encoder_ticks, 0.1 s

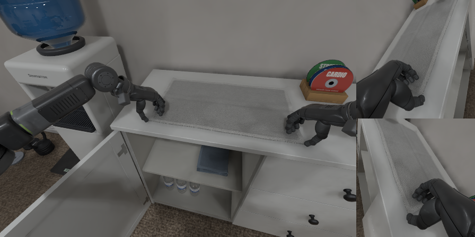R joints 108 54 -97 93 96 -46 -5, 608 -218 383, 4 4 -100, 74 67 5, 40, tips 15 19 124, 21 74 125, 4 74 125, -13 75 122, -27 77 109. L joints 87 56 -67 90 89 -60 -12, 609 253 382, 3 -4 -100, -74 67 -5, 40, tips 15 -19 124, 21 -74 125, 4 -74 125, -13 -74 121, -28 -77 109. Torso joints 144. Camera 196 24 789, 70 23 -68, 26 -96 -6
3276,2666,940,3105,3141,1519,1990,40,15,19,124,21,74,125,4,74,125,-13,75,122,-27,77,109,3036,2681,1285,3074,3055,1362,1916,40,15,-19,124,21,-74,125,4,-74,125,-13,-74,121,-28,-77,109,144

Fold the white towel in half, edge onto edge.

3273,2665,940,3103,3140,1522,1989,40,15,20,124,21,74,125,4,74,125,-13,74,122,-27,76,109,3032,2681,1284,3073,3054,1365,1915,40,15,-19,124,21,-74,125,4,-74,125,-13,-74,121,-28,-76,109,144
